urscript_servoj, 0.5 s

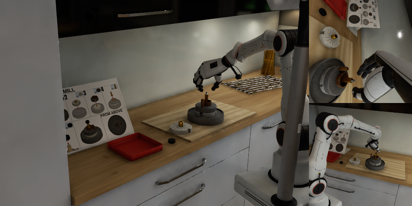R joints 14 12 99 39 44 -133, 735 -62 195, 52 -27 -81, 46 89 0, 43, tips 21 34 176, 30 98 178, 6 98 178, -18 99 173, -39 102 155. Torso joints 503. Base. Camera -901 1116 783, 84 -44 -32, -46 -89 0
servoj([0.2375, 0.2080, 1.7306, 0.6835, 0.7657, -2.3133])
rq_move(175)
set_thumb([0.021, 0.034, 0.176])
set_index([0.030, 0.098, 0.178])
set_middle([0.006, 0.098, 0.178])
set_ring([-0.018, 0.099, 0.173])
set_little([-0.039, 0.102, 0.155])
set_torso([0.503])
set_base([0.000, 0.000, 0.0000])

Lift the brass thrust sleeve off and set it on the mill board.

servoj([0.2382, 0.2433, 1.7903, 0.8064, 0.6999, -2.4252])
set_thumb([0.021, 0.035, 0.176])
set_middle([0.006, 0.099, 0.178])
set_base([0.000, 0.000, 0.0001])
